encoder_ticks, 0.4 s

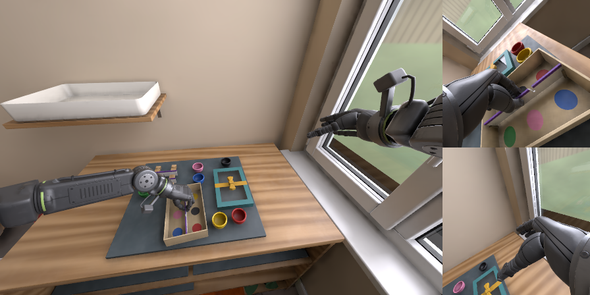R joints 35 106 -1 142 73 -65 129, 427 -290 385, 64 49 -59, 61 -79 0, 81, tips 13 -10 103, 18 89 104, 3 90 105, -11 90 102, -24 88 86. L joints 90 44 -109 104 108 -38 -36, 472 78 50, 1 -1 -100, -11 99 -1, 0, tips 13 -33 104, 20 -44 106, 6 -44 105, -8 -36 47, -18 -35 43. Torso joints 607. Base. Camera 140 -12 554, 81 -11 -58, -13 -99 0
2447,3255,2037,3660,2880,1308,3518,81,13,-10,103,18,89,104,3,90,105,-11,90,102,-24,88,86,3075,2551,811,3232,3271,1611,1634,0,13,-33,104,20,-44,106,6,-44,105,-8,-36,47,-18,-35,43,607,0,0,2048

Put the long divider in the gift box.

2446,3255,2038,3660,2880,1308,3518,81,13,-10,103,18,89,104,3,90,105,-11,90,102,-24,88,86,3064,2548,809,3227,3265,1618,1632,0,15,-45,100,18,-37,103,5,-38,102,-8,-36,47,-18,-35,43,607,0,0,2048
